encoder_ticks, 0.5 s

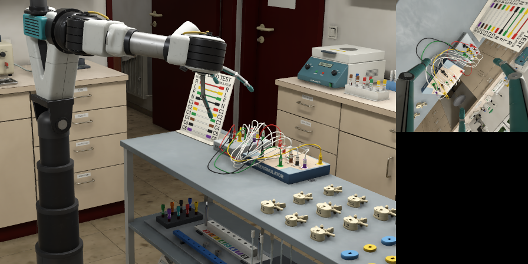R joints 84 68 -97 140 40 -71 76, 564 -215 267, 64 6 -77, 77 7 64, 175, tips 0 -96 200, 83 48 200, -83 48 200. Torso joints 490. Base. Camera -838 -1829 763, 60 75 -28, 79 -62 2
3001,2817,947,3643,2502,1236,2917,175,0,-96,200,83,48,200,-83,48,200,490,0,0,2048

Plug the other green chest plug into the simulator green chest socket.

done
